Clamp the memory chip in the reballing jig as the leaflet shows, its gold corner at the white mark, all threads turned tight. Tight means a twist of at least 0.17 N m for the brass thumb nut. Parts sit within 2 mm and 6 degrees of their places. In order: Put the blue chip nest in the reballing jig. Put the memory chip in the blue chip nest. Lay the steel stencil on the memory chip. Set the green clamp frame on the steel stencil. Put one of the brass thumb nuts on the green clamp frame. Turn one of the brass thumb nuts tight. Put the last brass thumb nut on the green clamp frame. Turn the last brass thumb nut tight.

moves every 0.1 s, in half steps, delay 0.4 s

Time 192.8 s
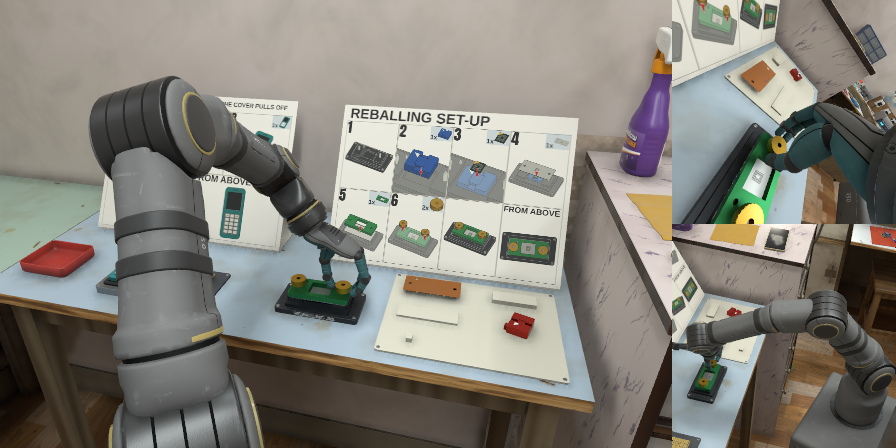C528 R502615418500600500594500465027t512520605i520559605m505559606e460533355

R501500498500534500500t500500499i500496500m500499500
R503500499500558500500t501511497i499495499m500495498
R501500498499578502500t503522493i498491497m500491496
R502500501499584502500t504529489i498487495m499487494
R503500499499576502500
R503498499500550500500t508528489i498487495m499487494
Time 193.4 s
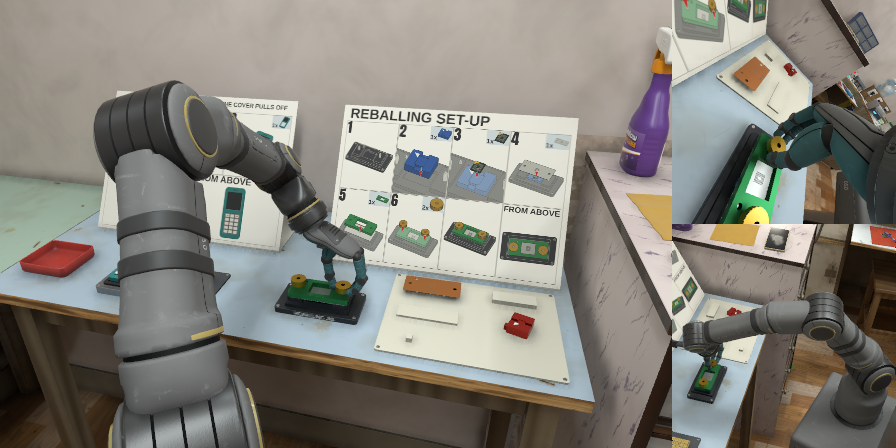C528 R502615417500600500589500454020t512522605i520554606m505554606e460534357

R501498498t510527489
R501498498500510500500t511527489m500486494
Rt512527489
hold
hold
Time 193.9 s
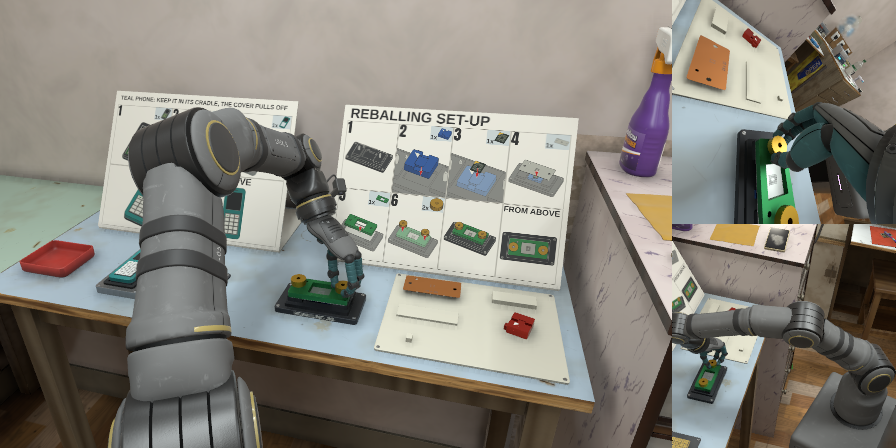C528 R502615418500600500558500418014t507526604i521552605m505553605e463543366

R503498499500528500500
R503498499500550500500t513528488m498486493
R503498499500550500500
R503498499500532500500
hold
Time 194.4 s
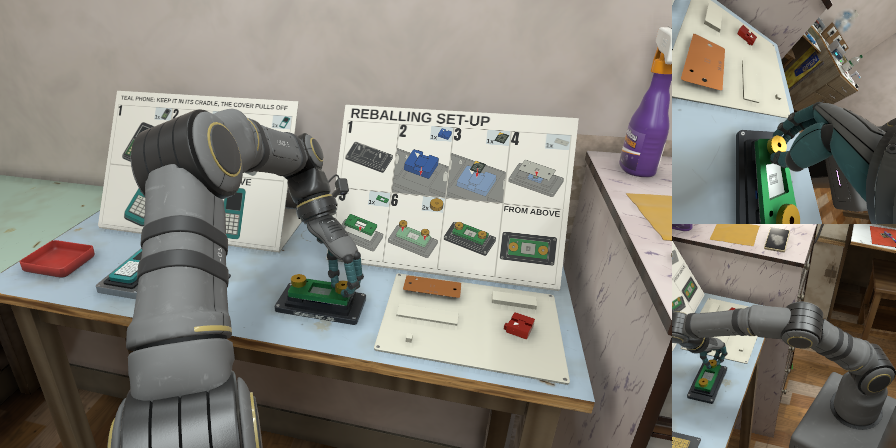C528 R502615417500600500555500417015t508525604i521552605m507553605e463544366

Rt514528488i497487495
hold
Rt515528487
R503498499500506500500t516534482i496484493m498482491
R503498499500514500500t516535481i496483493
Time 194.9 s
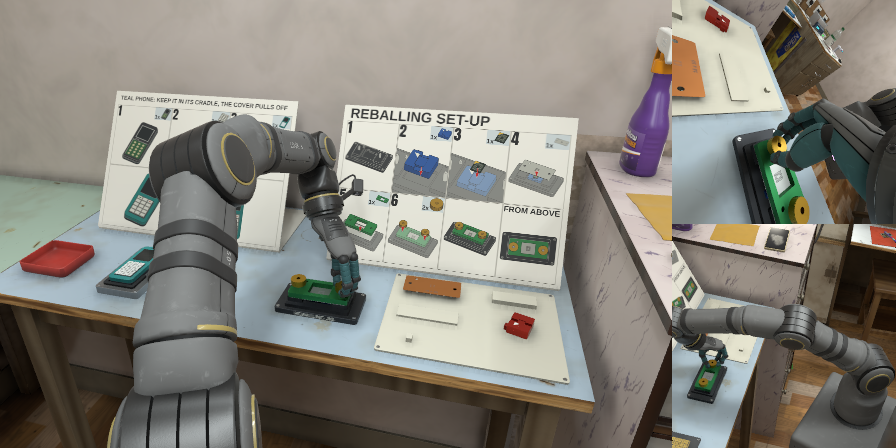C528 R502615418500600500535500406015t508525604i521552605m506553605e466547370

R503498499500528500500t516536481
R504498497500548500500
R504498497500550500500
R504498497500538500500
hold
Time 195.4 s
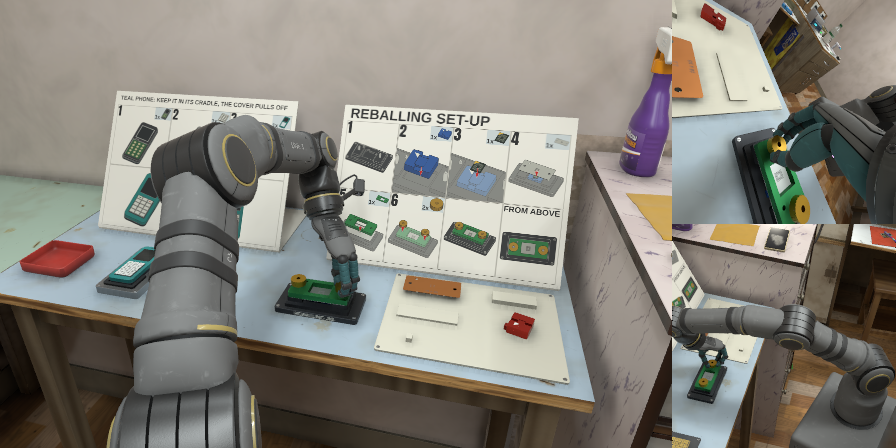C528 R501615418500600500531500405014t509526604i521553605m506553605e466548370

hold
Rt517536480i496482492m498481490
hold
Rt513528488i496486495m499486494
Rt504510497i498495498m502498499
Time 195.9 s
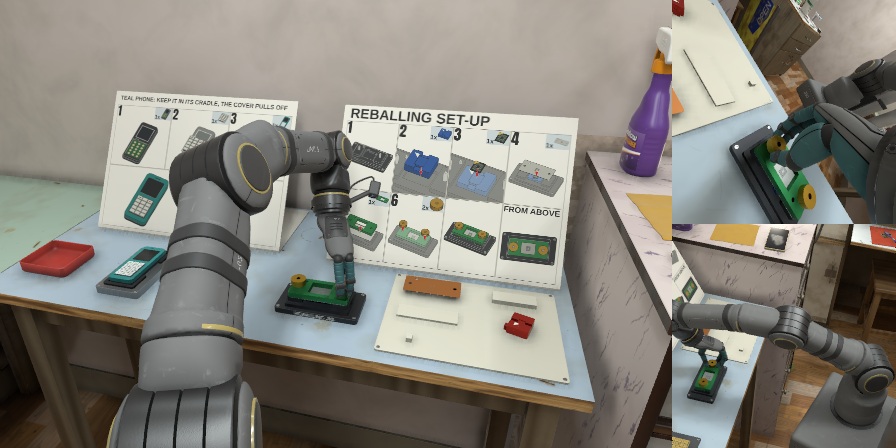C528 R501615418500600500508500400015t509526604i521552605m506553605e470551372

Rt499499500i499500500m502505502
Rt499498500i499500500m501505501
Rt500498500i499501500m502505501
Rt501498500i500502500m501504500
Rt502495500i500505500m501506500
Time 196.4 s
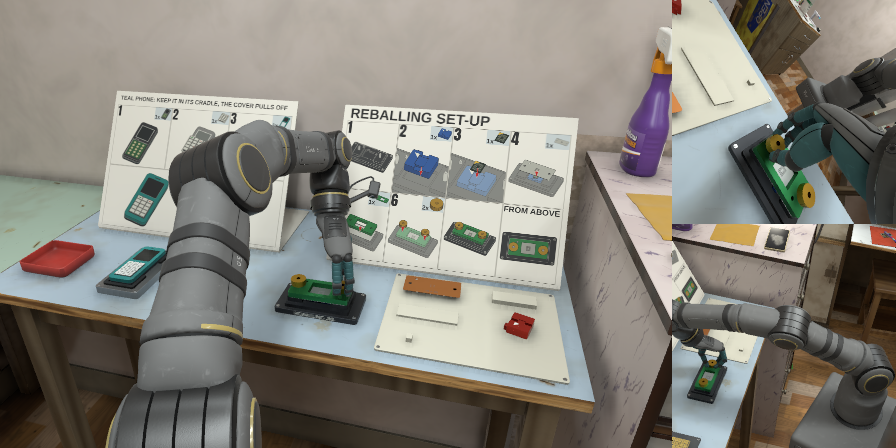C528 R501615418500600500507500400013t510526604i522554605m504550604e470551372

Rt504490500i500511500m500510500
Rt505484500i499515500m500514500
Rt503489500i499511500m500510500
Rt501495500
Rm499501500
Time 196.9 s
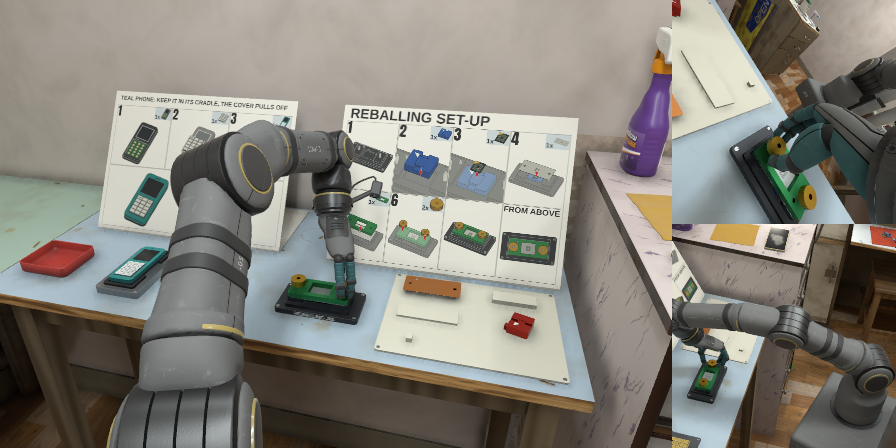C528 R502615417501600500506500400023t508521604i522556605m506557605e470551372

Rt500501500
R502488501
R501474498
R502464496502494501500
R502460492500484500500
R503460486500464500500
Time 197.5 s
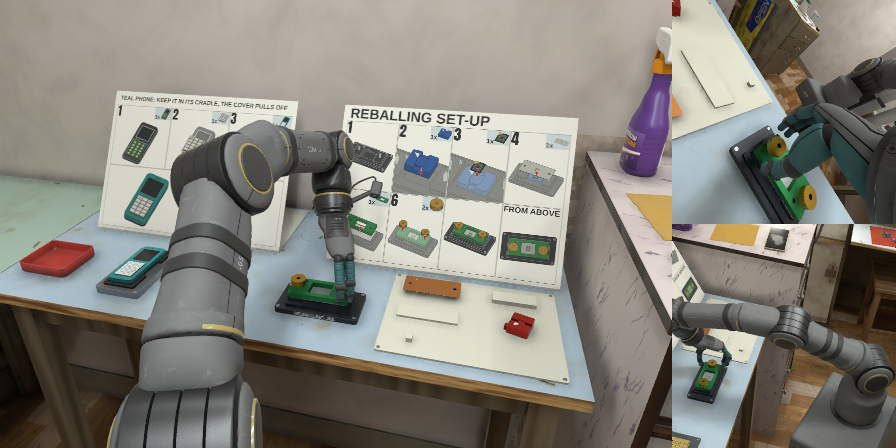C528 R502615417501600500506500400049t512508604i521570605m505570606e470551372

R505458478499448502500
R506456467499430502500
R507456461500418500500
R507462461500410500500
R506466463500408500500
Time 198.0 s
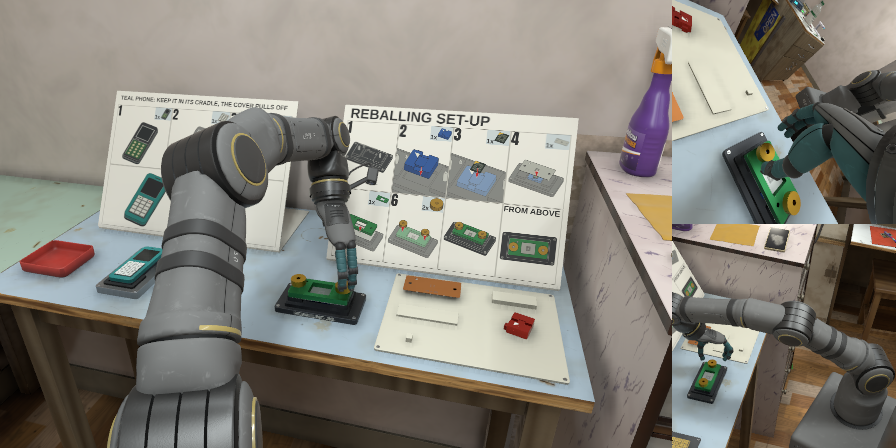C528 R502608416500600500518500402048t512509604i520570605m505570606e469547370

R506474467498412499500
R506478471498422499500
R505484478500440500500
R504488484500460500500
R503494490500478500500
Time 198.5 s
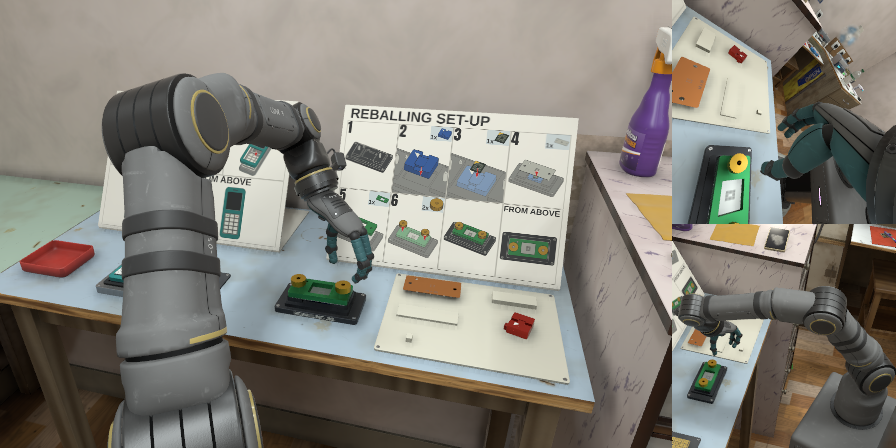C528 R503600409500600500568500427048t512509604i520570605m505570606e463533355

hold
hold
hold
hold
hold
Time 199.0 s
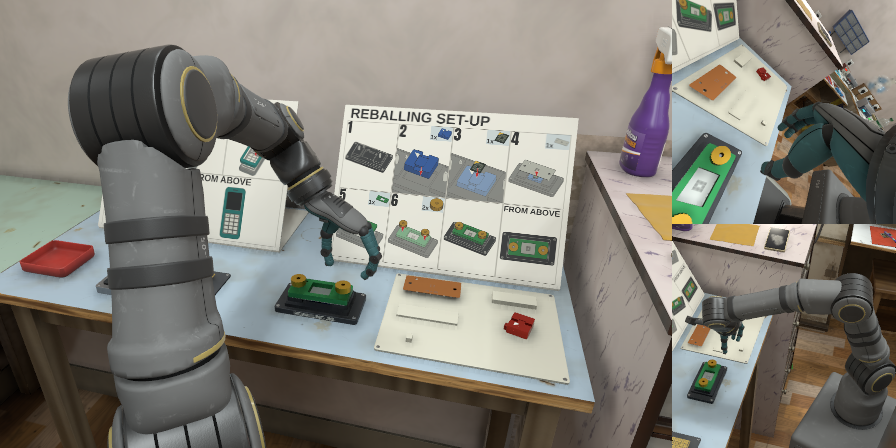C528 R504597405500600500589500455048t512509604i520570605m505570606e465524342

hold
hold
hold
hold
hold
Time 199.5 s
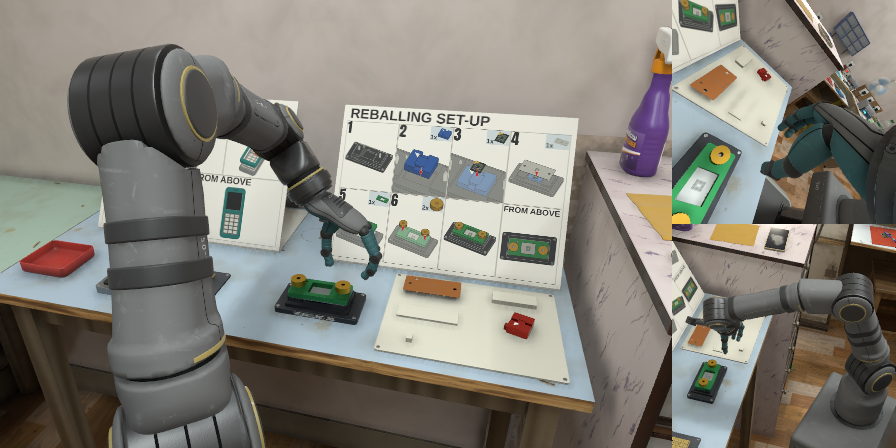C528 R504597405500600500590500455048t512509604i520570605m505570606e465524342

hold
hold
hold
hold
hold
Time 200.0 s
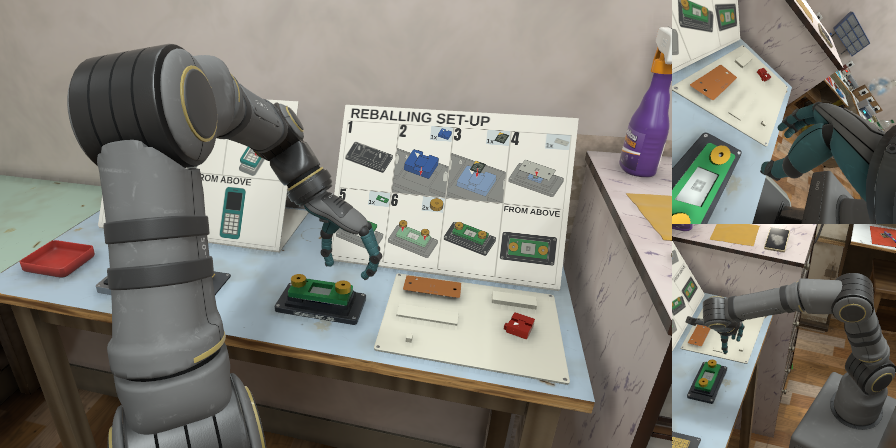C528 R504597405500600500590500455048t512509604i520570605m505570606e465524342

done
